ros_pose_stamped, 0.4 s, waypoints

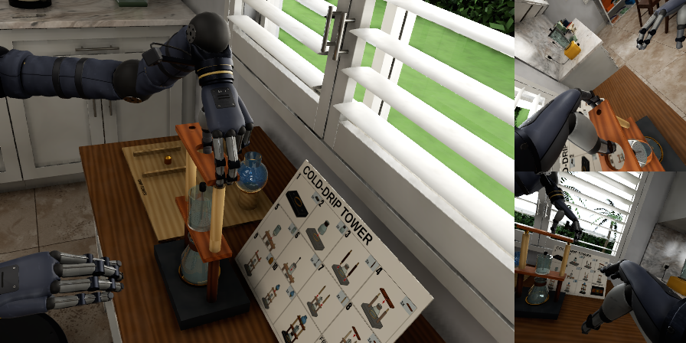R 579 -166 1040, 30 61 -73, 77 30 57, 96, tips 15 -12 123, 21 106 124, 4 106 125, -13 107 122, -28 104 102. L 671 102 1117, 1 1 -100, -66 75 0, 77, tips 15 -1 124, 23 -93 126, 6 -93 125, -10 -43 56, -21 -39 55. Base. Camera 916 -548 1562, -21 81 -55, 94 31 10
right_pose: {position: {x: 0.5786, y: -0.1660, z: 1.0403}, orientation: {x: -0.463, y: -0.807, z: -0.365, w: 0.024}}
right_gripper: {position: 0.0960}
right_thumb: {thumb_x: 0.0150, thumb_y: -0.0120, thumb_z: 0.1231}
right_index: {index_x: 0.0211, index_y: 0.1057, index_z: 0.1242}
right_middle: {middle_x: 0.0040, middle_y: 0.1063, middle_z: 0.1253}
right_ring: {ring_x: -0.0125, ring_y: 0.1067, ring_z: 0.1216}
right_little: {little_x: -0.0281, little_y: 0.1044, little_z: 0.1022}
left_pose: {position: {x: 0.6709, y: 0.1018, z: 1.1174}, orientation: {x: -0.354, y: 0.935, z: 0.005, w: 0.007}}
left_gripper: {position: 0.0766}
left_thumb: {thumb_x: 0.0153, thumb_y: -0.0011, thumb_z: 0.1245}
left_index: {index_x: 0.0234, index_y: -0.0928, index_z: 0.1257}
left_middle: {middle_x: 0.0062, middle_y: -0.0926, middle_z: 0.1254}
left_ring: {ring_x: -0.0104, ring_y: -0.0434, ring_z: 0.0559}
left_little: {little_x: -0.0210, little_y: -0.0394, little_z: 0.0553}
base: {forward: 0.0000, left: 0.0000, turn_left: 0.000}

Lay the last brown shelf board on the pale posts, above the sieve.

right_pose: {position: {x: 0.5783, y: -0.1660, z: 1.0404}, orientation: {x: -0.463, y: -0.807, z: -0.365, w: 0.024}}
left_pose: {position: {x: 0.6706, y: 0.1025, z: 1.1006}, orientation: {x: -0.354, y: 0.935, z: 0.006, w: 0.007}}
left_gripper: {position: 0.0620}
left_thumb: {thumb_x: 0.0162, thumb_y: -0.0236, thumb_z: 0.1241}
left_index: {index_x: 0.0228, index_y: -0.0811, index_z: 0.1265}
left_middle: {middle_x: 0.0065, middle_y: -0.0812, middle_z: 0.1250}
left_ring: {ring_x: -0.0106, ring_y: -0.0435, ring_z: 0.0555}
left_little: {little_x: -0.0203, little_y: -0.0394, little_z: 0.0557}
base: {forward: -0.0001, left: 0.0000, turn_left: 0.000}
